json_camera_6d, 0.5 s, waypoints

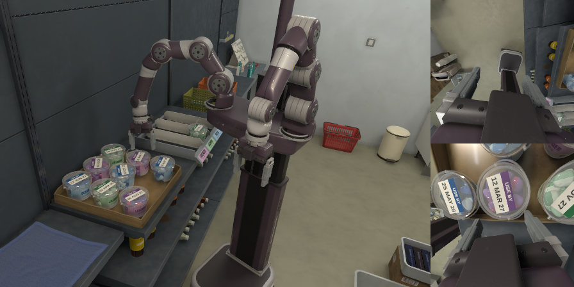R -351 17 1533, 3 97 25, -99 -1 16, 94. L 112 100 999, -8 87 49, -79 -36 50, 94. Base. Camera 905, 9 -87 -49
{"right": {"position": [-0.351, 0.017, 1.533], "rotation": [-0.154, 0.249, -0.956, -0.988, -0.009, 0.157], "gripper": 0.094}, "left": {"position": [0.112, 0.100, 0.999], "rotation": [-0.610, 0.341, -0.715, -0.788, -0.357, 0.502], "gripper": 0.094}, "base": [0.000, 0.000, 0.000]}

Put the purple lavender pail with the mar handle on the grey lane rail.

{"right": {"position": [-0.363, 0.032, 1.480], "rotation": [-0.054, 0.482, -0.875, -0.995, -0.096, 0.009], "gripper": 0.094}, "left": {"position": [0.111, 0.101, 0.998], "rotation": [-0.610, 0.341, -0.715, -0.788, -0.358, 0.502], "gripper": 0.094}, "base": [0.000, 0.000, 0.000]}
